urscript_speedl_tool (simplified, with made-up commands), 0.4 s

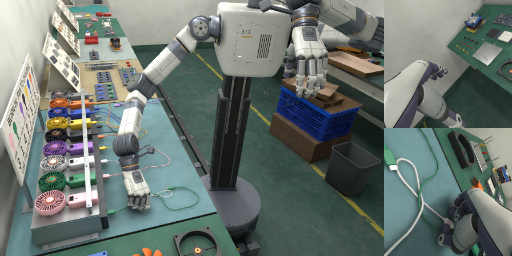R -157 793 709, -20 96 -19, 68 0 -74, 10, tips 18 29 106, 18 64 107, 6 43 74, -10 40 66, -21 39 59. L 278 292 692, 0 100 0, -4 0 100, 96, tips 15 12 123, 21 -106 124, 4 -106 125, -13 -107 122, -28 -104 102. Base. Camera 791, 3 54 84, 100 -5 0

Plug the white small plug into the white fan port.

right: speedl(in_tool([0.003, -0.001, 0.001, -0.01, 0.00, 0.00]), a=5)
right: rq_move(246)
right: set_thumb([0.000, 0.011, 0.001])
right: set_index([0.000, -0.012, -0.001])
right: set_middle([0.000, 0.000, 0.000])
right: set_ring([0.000, 0.000, 0.000])
right: set_little([0.000, 0.000, 0.000])
left: speedl(in_tool([0.000, 0.000, 0.000, 0.00, 0.00, 0.00]), a=5)
left: rq_move(0)
left: set_thumb([0.000, 0.000, 0.000])
left: set_index([0.000, 0.000, 0.000])
left: set_middle([0.000, 0.000, 0.000])
left: set_ring([0.000, 0.000, 0.000])
left: set_little([0.000, 0.000, 0.000])
set_base([0.000, 0.000, 0.000])
